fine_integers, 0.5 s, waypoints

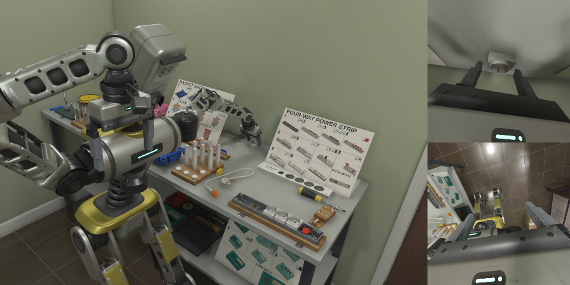R 282 -192 471, 0 0 -100, 0 -100 0, 110. L -20 843 31, 5 50 -87, -99 10 0, 68. Base. Camera 775 -522 793, -55 70 -45, 77 64 5
28241,-19203,47112,-31415,-8,-10,11000,-2011,84257,3089,-18157,20145,4869,6839,0,0,0

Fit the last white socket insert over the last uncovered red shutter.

28233,-19216,47109,-31417,-6,-12,11000,-2011,84245,2010,-18153,20152,4884,6839,16,0,0
